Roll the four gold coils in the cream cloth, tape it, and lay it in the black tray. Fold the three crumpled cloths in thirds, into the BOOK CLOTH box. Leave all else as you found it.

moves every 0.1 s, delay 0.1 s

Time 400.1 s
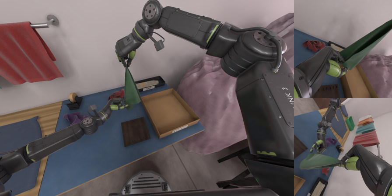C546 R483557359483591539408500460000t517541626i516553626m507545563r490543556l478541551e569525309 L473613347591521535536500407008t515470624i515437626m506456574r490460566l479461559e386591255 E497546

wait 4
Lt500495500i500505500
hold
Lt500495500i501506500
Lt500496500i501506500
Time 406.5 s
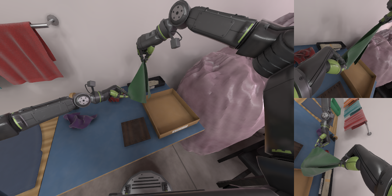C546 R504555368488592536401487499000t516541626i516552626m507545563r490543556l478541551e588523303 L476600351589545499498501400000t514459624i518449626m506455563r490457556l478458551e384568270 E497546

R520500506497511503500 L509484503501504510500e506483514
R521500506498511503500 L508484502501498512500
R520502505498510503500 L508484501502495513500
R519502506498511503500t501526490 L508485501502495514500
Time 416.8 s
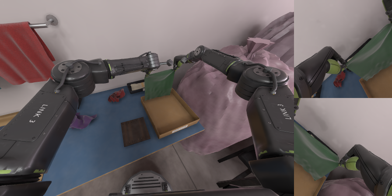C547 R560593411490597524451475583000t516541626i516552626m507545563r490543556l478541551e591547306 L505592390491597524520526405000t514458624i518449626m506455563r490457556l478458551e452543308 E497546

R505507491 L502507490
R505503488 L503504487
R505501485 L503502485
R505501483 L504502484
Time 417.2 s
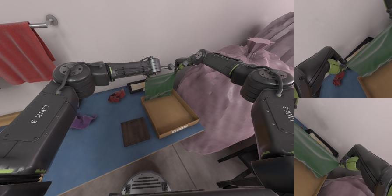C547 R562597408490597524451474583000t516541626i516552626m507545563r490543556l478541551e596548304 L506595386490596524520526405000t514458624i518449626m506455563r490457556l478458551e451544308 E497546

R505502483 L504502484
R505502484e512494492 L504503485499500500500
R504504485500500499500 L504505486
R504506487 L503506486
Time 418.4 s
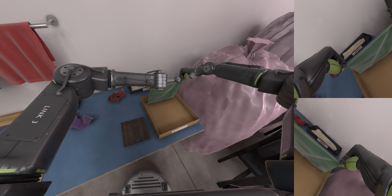C546 R568604391491597524451475583000t516541626i516552626m507545563r490543556l478541551e612544293 L512603370490597524520525405000t514458624i518449626m506455563r490457556l478458551e451546308 E497546

R501513495 L500514495
R501514496 L500514496
R500512497 L499511497
R500507498 L498507498
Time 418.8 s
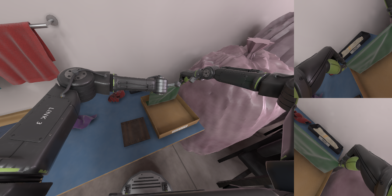C547 R569610389491597524451475583000t516541626i516552626m507545563r490543556l478541551e613546292 L513608368490597524520525405000t514458624i518449626m506455563r490457556l478458551e452549308 E497546

R499503499 L498503499
hold
hold
hold
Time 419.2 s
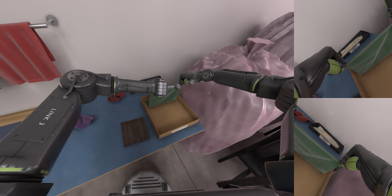C546 R569613389491597524451475583000t516541626i516552626m507545563r490543556l478541551e613547293 L513611368490597524520525405000t514458624i518449626m506455563r490457556l478458551e452551308 E497546

hold
hold
hold
hold
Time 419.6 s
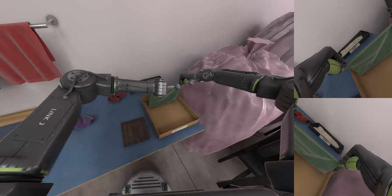C546 R569613389491597524451475583000t516541626i516552626m507545563r490543556l478541551e613547293 L513611368490597524520525405000t514458624i518449626m506455563r490457556l478458551e452551309 E497546

hold
R499499499 L498500499
R498500500 L498502500
R496502502 L497505503501499499500
R495505504 L497506505
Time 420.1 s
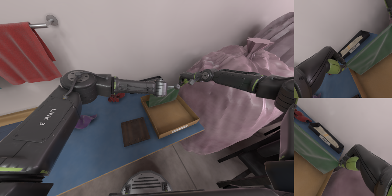C546 R569613390491597524451475583000t516541626i516552626m507545563r490543556l478541551e612548293 L513611368490597524520525405000t514458624i518449626m506455563r490457556l478458551e452551309 E497546

R494506508 L495506509500500500500
R493504511 L494505511
R493504512 L494504513e504501500
R492503513e485510511 L493503514e505502500
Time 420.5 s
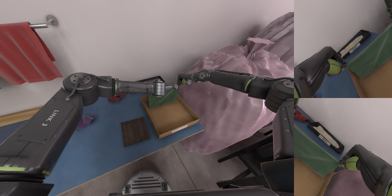C546 R567616394491597524451475583000t516541626i516552626m507545563r490543556l478541551e609551296 L512615372491597524520525405000t514458624i518449626m506455563r490457556l478458551e452554309 E497546

R493503513501501501500e484509511 L493502513e502505500
R493503512 L494504512e500512499
R493507511 L494507512e501518499
R493508512 L493507513e503514499
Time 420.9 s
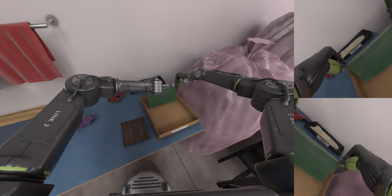C547 R565618400490596524451474583000t516541626i516552626m507545563r490543556l478541551e603555300 L510617378491597524520525405000t514458624i518449626m506455563r490457556l478458551e453556308 E497546

R493508513500501500500 L493508513501501500500e503515499
R493508513 L494509512e503519498
R493510511500501500500 L493511512500501500500e503521497
R493511510500502499500 L494511512500502500500e505520497
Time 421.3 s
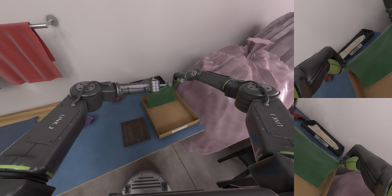C547 R562622406490597524452474584000t516541626i516552626m507545563r490543556l478541551e595561304 L507621384491597524520526405000t514458624i518449626m506455563r490457556l478458551e453563308 E497546

R494512509 L495512510e504519495
R495511508501502500500 L496512508501502499500e505518496
R496513505 L496513506e505515496
R496512503500502500500 L496512504501501500500e506514496
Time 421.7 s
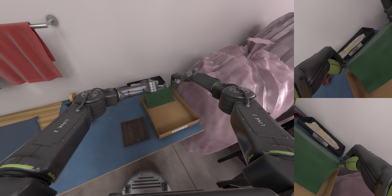C547 R560628411491597524454474585000t516541626i516552626m507545563r490543556l478541551e586568307 L505627389491597524517525405000t514458624i518449626m506455563r490457556l478458551e454570306 E497546

R497512500 L498512501501501500500e506515496
R499512497501502500500 L499514498501502500500
R500514494502502500500 L500514496501502500500
R501513492502502500500 L501513494502501500500
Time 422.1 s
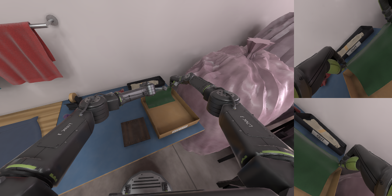C547 R560634413492597525456474586000t516541626i516552626m507545563r490543556l478541551e578573308 L505633391492596525515526405000t514458624i518449626m506455563r490457556l478458551e455576305 E497546

R502512490502502500500 L502513491502501500500
R503510488502501501500 L503512489502502501500
R503509486502501501500 L503511487502502501500
R504508485502502500500 L504510486502501500500e498515494
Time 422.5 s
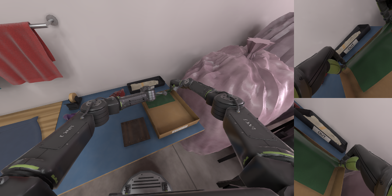C547 R561640410492596528458471586000t516541626i516552626m507545563r490543556l478541551e584576306 L506639388492596528513529405000t514458624i518449625m506455563r490457556l478458551e455580303 E497546

R504508484503502500500 L504509485502501500500e498516494
R504507484503501501500 L504509485502502501500
R504508484502501501500 L504508486503502501500
R503507485502501501500 L504508486
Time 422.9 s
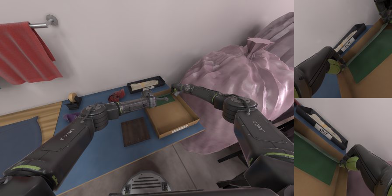C547 R563645404492595532460468586000t517541626i516552626m507545563r490543556l478541551e593575302 L508644382492595531510532406000t514458624i518450625m506455563r490457556l478458551e453585301 E497546

R503507485502501500500 L504508485502501500500
R504507485502502500500 L504508485503501501500
R503505485503502501500 L504507486503501501500
R504505485503501501500 L505507486502502500500
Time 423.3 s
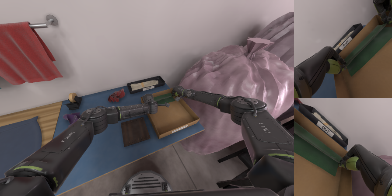C547 R565649398492594534462465586000t517541626i516552626m507545563r490543556l478541551e598574300 L510647377491593535508535407000t514458624i518450625m506455563r490457556l478458551e452589300 E497546

R503505486 L503505487502501500500
R502503489501501500500 L502504489
R501500493 L502503492501501500500
R500500495501500500500 L501501495
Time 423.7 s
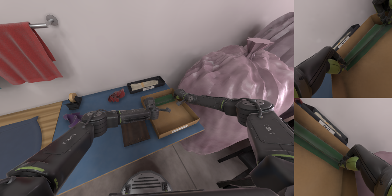C546 R567652394491592537464462585000t517541626i516552626m507545563r490543556l478541551e602573298 L512650372491592537507538408000t514458624i518450625m506455563r490457556l478458551e451592298 E497546

hold
hold
R499497499
hold
hold
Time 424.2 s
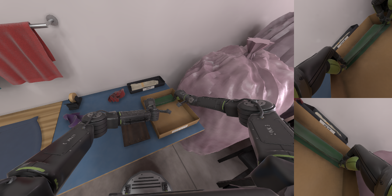C546 R567652393491592538464461585000t517541626i516552626m507545563r490543556l478541551e603573297 L512651371491592538506538408000t514458624i518450625m506455563r490457556l478458551e451592298 E497546

hold
hold
R498497498
hold
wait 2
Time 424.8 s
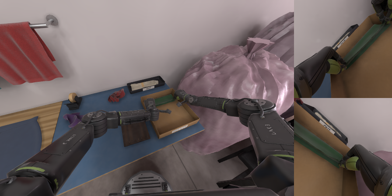C546 R567652393491592538464461585000t517541626i516552626m507545563r490543556l478541551e603573297 L512651371491592538506538408000t514458624i518450625m506455563r490457556l478458551e451592298 E497546

hold
Rt500518493i503483493m500500502r500499502l500500501 Lt503486494i501513494m500500502r500501502l500501501
Rt499502497i500500498m500499507r500497504l501498503 Lt502501498i499498499m500500506r500501503l501502505
Rt498489499i498512500m500499507r500499506l501497506 Lt502512500i498484501m500503509r500502508
Rt497487498i497516500m500500506r500499508l501498506 Lt502514501i498483501m500501508r500501505l501502507
Rt498487499i498514500m500500505 Lt501512501i498486500m500500505l500501504
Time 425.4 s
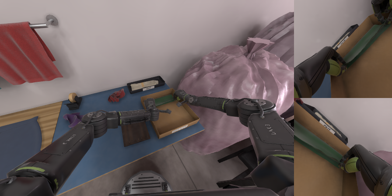C546 R567652393491592538464461585000t516536625i516558625m507544570r490541561l479539556e603573297 L512651371491592538506538408001t515465624i516441626m506457571r490459561l479460555e451592298 E497546

Rt499494500i499505500m500499504r500499503l500500503 Lt500505500i499496499r500500502l500500503
Rt500499500m499500502r500500501 Lm500500501
Li500501500r500500502
Ri500499500 Lr500500502
Rm500500501
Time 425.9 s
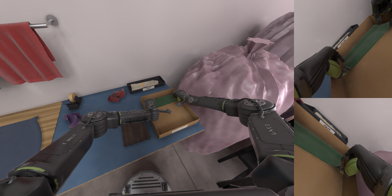C546 R567652393491592538464461585012t515528624i515567626m506544574r490540566l479539560e603573297 L512651371491592538506538408013t515473624i515434625m506457574r490459565l479461559e451592298 E497546

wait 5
Rt500505500i500494500 Lt500496500i500504500
R498499498 L500500499
Ri501494500 Li500505500
R498500498t500504500i501494500 L500501499t500497500i500505500
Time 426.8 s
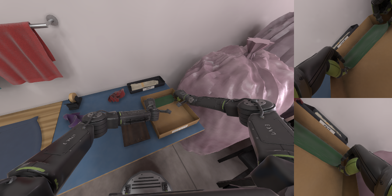C546 R567652393491592538464461585006t515532624i515561626m506544574r490541566l479539560e603573298 L513651371491592538506538408008t515469624i515437625m506457574r490459566l479461559e451592298 E497546

R498499498t500504500i501494500 Lt500497500i501505500
R497499497t500504500i500494500 L500500499t500497500i501505500
Rt500504500i501494499 Lt500497500i501505500
Rt500504500i501494499 Lt500497500i500505500
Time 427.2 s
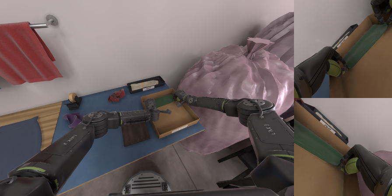C546 R567653392491592538464461585000t515536624i516555626m506544574r490540566l479539560e603573298 L513652371491592538506538408002t515466624i516443626m506457574r490459566l479461559e452592298 E497546

Rt500504500i501495499 Lt500497500i500505500
Rt500505500i501495499 Lt500496500i501505499
Rt500506500i501494499 Li501506499
Rt500508499 Lt500496501i501505499
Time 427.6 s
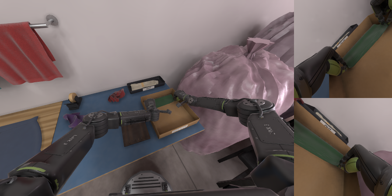C546 R567653392491592538464461585000t515538625i517552626m506544574r490541566l479539560e603573298 L513652371491592538506538408000t515462624i517449625m506457574r490459566l479461559e452593298 E497546

Rt500507498 Lt500496500i500503499
Rt501513495i502487496m500500498r500500498l500501498 Lt500494500
Rt502520492i503480492m500500497r500500497l501500497 Lt500492499i500502499
Rt502523490i503478490m500500497l501500497 Lt500491499
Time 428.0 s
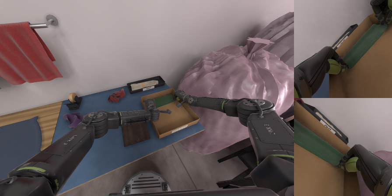C546 R567653392491592538464461585000t515539625i517552626m506544573r490541565l479539559e603573298 L513652371491592538506538408000t515462626i517451625m506457574r490459566l479461559e452593298 E497546

Rm500500497r500500497l501500497 Lt500493498i500504499
Ri503479490m500500497r500500497 Lt501491497i501507498m500500498r500500499l500500499
Rm500500497l500500498 Lt501483495i502513495m500500497r500500497l500500497
Rm500500497r500500497l500500498 Lt503476492i504520491m500500497
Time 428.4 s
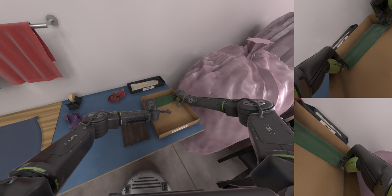C546 R567653392491592538464461585000t513539625i518550625m506544569r490540561l479539555e603573298 L513652371491592538506538408000t514460626i517450625m506457573r490459565l479461559e452593298 E497546

Ri503481491m500500497l500501498 L499499499t503474490i504522489m500500497r500500497l501499497
Rm500500497r500501497l500501498 Lm500500497r500500497l501499498
Rm500500497l500501498 Lm500500497l501499498
Rm500500497 Lm500500497r500500497l500500498
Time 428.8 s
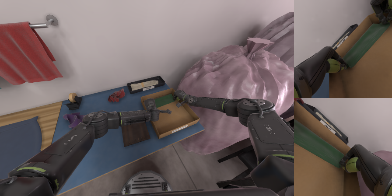C546 R567653392491592538464461585000t509542623i517547624m506544566r490541558l479540553e603573298 L513652371491592538506538408000t513458625i518451625m506457569r490459561l479460555e452593298 E497546

Rm500501498r499501498l500501499 Lm500500497l500500498
R499497499m500501498 L498498500m500500497r499499497l500500498
Rr499501499l500501499 L498497501m500500497l500499498
R499496500r500501499 L497497503m500499498r500499498
